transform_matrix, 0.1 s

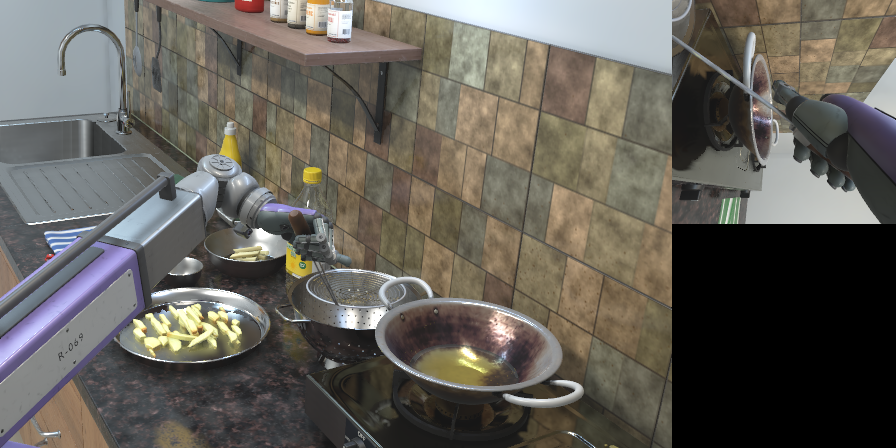R 333 536 259, 48 -61 -63, 87 40 29, 0, tips 65 95 79, 21 35 70, 5 30 65, -11 28 62, -27 33 63. Camera 612 -576 799, -21 91 -37, 97 25 6
matrix: -0.077 0.873 0.482 0.333 0.689 0.396 -0.607 0.536 -0.721 0.285 -0.632 0.259; gripper: 0.000; thumb: 0.065 0.095 0.079; index: 0.021 0.035 0.070; middle: 0.005 0.030 0.065; ring: -0.011 0.028 0.062; little: -0.027 0.033 0.063

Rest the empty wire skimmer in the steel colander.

matrix: -0.077 0.876 0.477 0.333 0.689 0.393 -0.609 0.536 -0.721 0.282 -0.633 0.249; thumb: 0.064 0.096 0.080; index: 0.022 0.035 0.067; middle: 0.005 0.031 0.061; ring: -0.011 0.029 0.059; little: -0.027 0.033 0.061
